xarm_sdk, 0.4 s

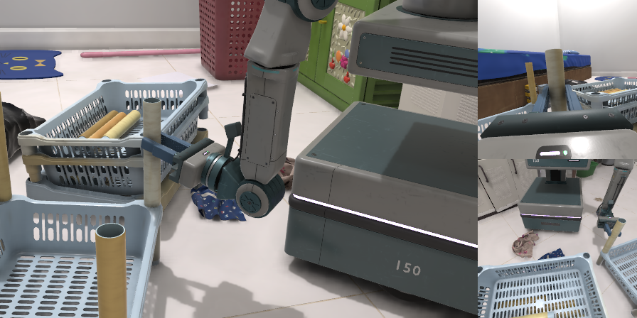R 475 337 268, 98 -2 19, -2 -100 0, 31. Camera -62 1146 672, 38 -83 -41, -90 -44 7
arm.set_servo_cartesian([474.9, 336.9, 268.5, -0.6, -79.1, 179.4])
arm.set_gripper_position(239)

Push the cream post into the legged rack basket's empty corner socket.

arm.set_servo_cartesian([474.1, 335.7, 263.4, 0.1, -79.6, 178.7])
arm.set_gripper_position(540)
